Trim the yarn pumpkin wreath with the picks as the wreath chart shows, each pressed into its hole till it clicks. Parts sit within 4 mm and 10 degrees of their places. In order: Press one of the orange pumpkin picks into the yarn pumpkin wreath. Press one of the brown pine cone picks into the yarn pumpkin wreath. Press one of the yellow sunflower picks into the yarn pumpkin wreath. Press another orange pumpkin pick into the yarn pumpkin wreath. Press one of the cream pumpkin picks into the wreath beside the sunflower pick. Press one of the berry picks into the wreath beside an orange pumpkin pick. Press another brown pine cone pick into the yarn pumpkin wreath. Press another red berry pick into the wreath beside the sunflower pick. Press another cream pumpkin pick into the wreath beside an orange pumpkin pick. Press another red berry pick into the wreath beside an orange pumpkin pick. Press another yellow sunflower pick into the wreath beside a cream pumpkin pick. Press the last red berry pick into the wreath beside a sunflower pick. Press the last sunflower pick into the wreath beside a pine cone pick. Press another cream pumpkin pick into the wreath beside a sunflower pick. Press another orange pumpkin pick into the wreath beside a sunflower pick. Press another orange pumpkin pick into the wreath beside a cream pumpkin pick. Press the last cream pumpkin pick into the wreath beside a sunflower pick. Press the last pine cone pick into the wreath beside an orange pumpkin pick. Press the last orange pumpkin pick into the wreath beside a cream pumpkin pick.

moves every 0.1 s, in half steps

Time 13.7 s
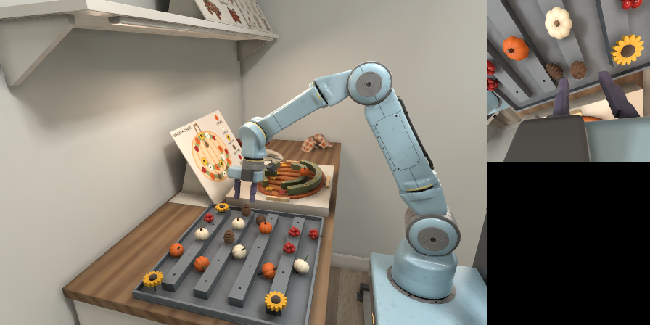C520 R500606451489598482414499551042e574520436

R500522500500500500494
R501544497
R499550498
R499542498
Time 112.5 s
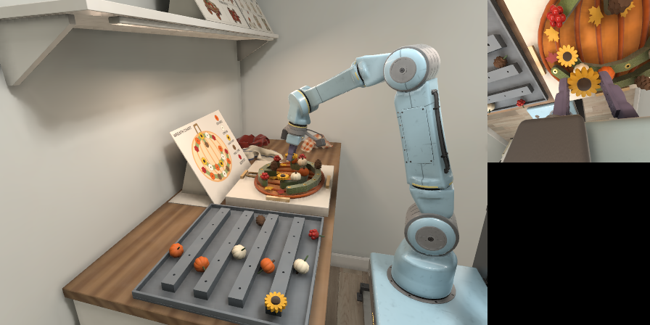C520 R537589496481598509540500592041e596513431

R571524590502512499500
R561526579502512499500
R550530567500512500500
R540532550500510500500
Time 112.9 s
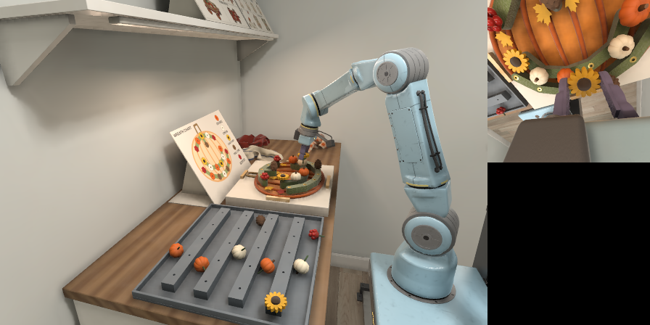C520 R549596512482598511548500588041e594514439

R524536531502506499500
R512536516502504499500
R505522506
R503508501
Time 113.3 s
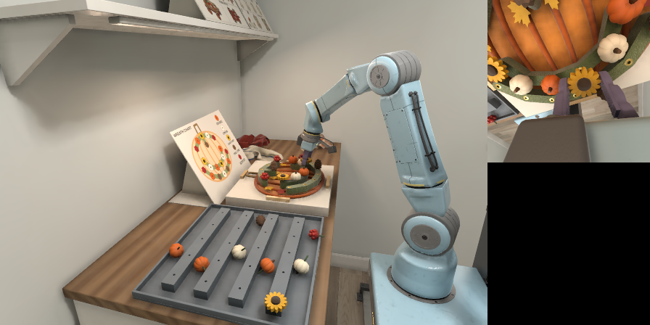C520 R552601516482598512550499587041e592516443

hold
hold
hold
hold
R498502501
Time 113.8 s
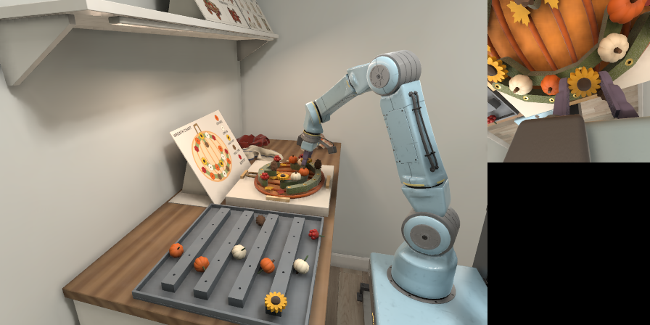C520 R552602516482598512550499587041e592516443

R498506501
R498508501
R500508500
R500510500
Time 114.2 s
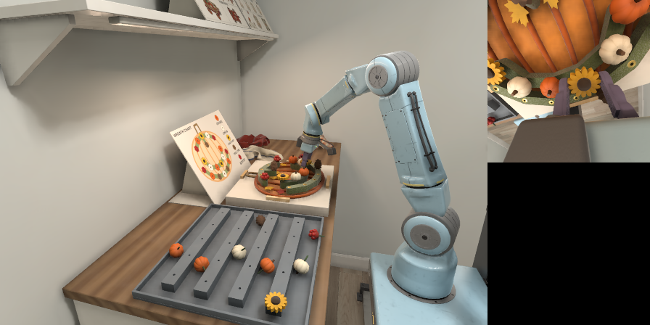C520 R551603516482598512550499587041e591516444

R500512500
hold
hold
R500500500
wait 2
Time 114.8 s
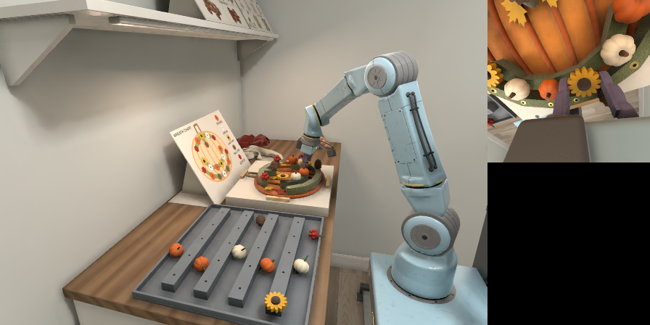C520 R551605516482598512550499587041e591517444

R500512500
R500524500
R500526500
R500520500
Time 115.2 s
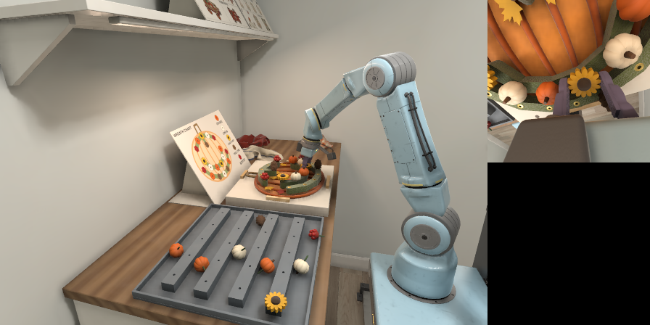C520 R552607516482598512550498587041e590517445

R500520500
hold
hold
R500506500
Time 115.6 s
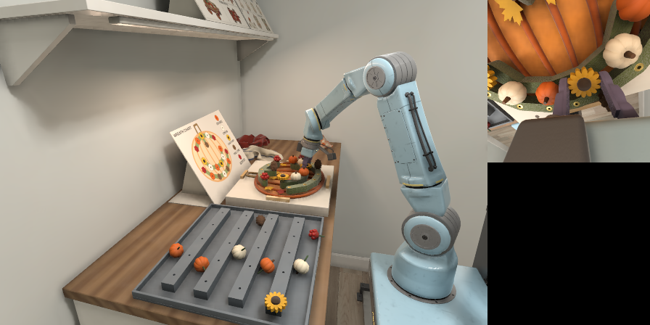C520 R552607516482597513550498587041e590517445

R500494500
R500492500
hold
hold
hold
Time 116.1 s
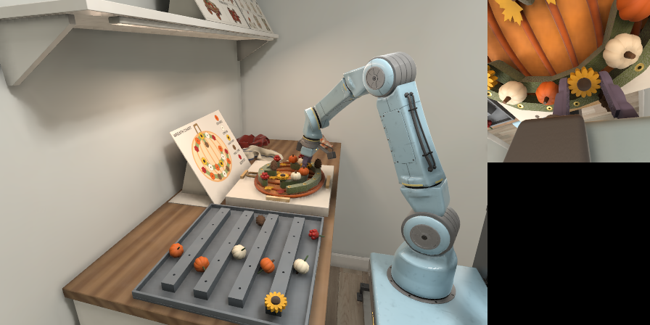C520 R552607516483598512550499587041e590517445

R500496500501500502510
R500496500501500502508
hold
R500500500
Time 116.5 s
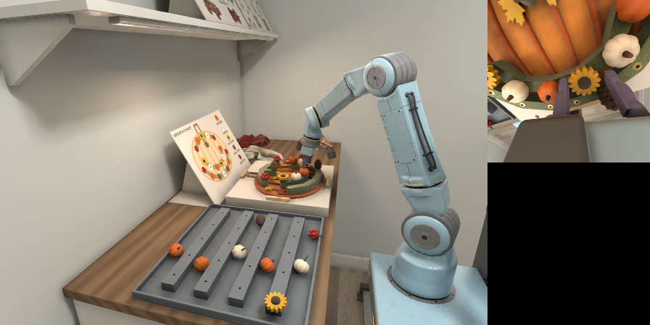C520 R551606516482598512550499587050e590517445

R499488498499500498500
R499464494
R495450471492498488500
R489450436482496471500
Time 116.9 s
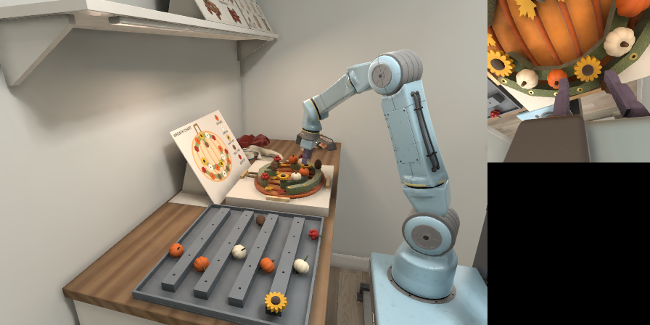C520 R551599513486599509549499587050e592516442

R480464405476496460500
R477476384476496456500
R473486371476496456500
R472496369477496458500
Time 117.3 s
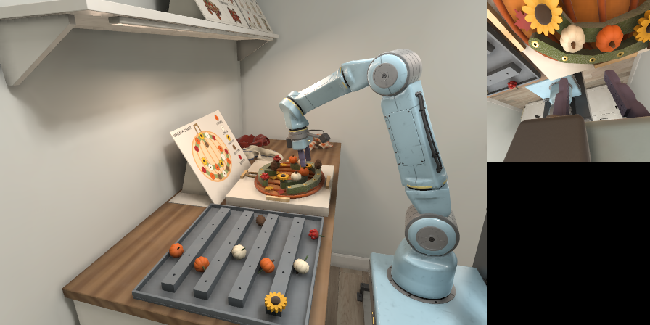C520 R546593485520597491546499589050e589515435

R474502368477496458500e461508475
R474506368475498459500e453512476
R474512368475498459500
R475520372478496460500
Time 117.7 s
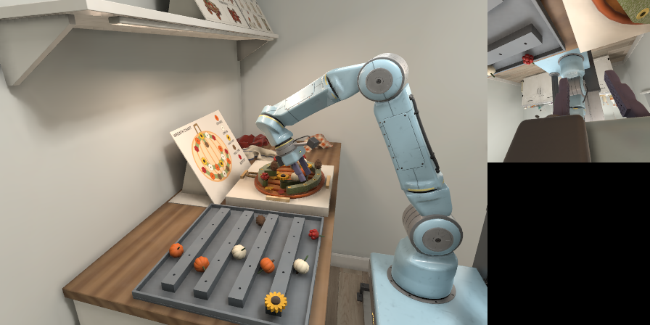C520 R541595457549584476544499590050e580517430

R474530373478496460500
R475538376477496458500
R480546390480496459500
R485552414483498464500
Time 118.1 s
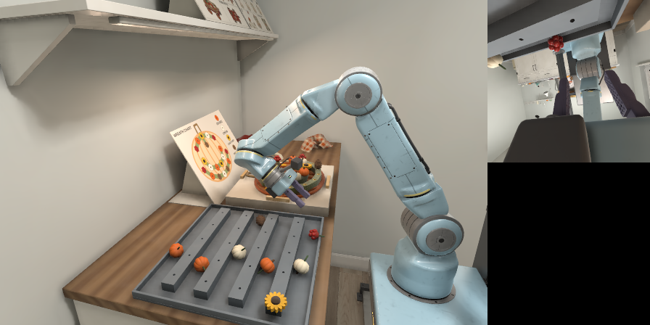C520 R536603432572562468542499591050e564524426

R489554441487498473500
R491556464489498481500
R498542481493500490500
R499520494
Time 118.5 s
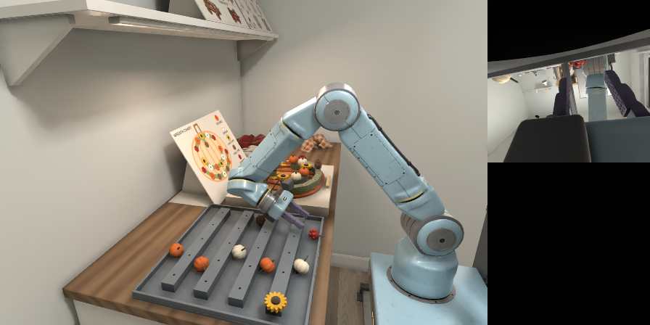C520 R535613426579550465541500591050e552532426

hold
hold
R515516495500500500489
R530532488
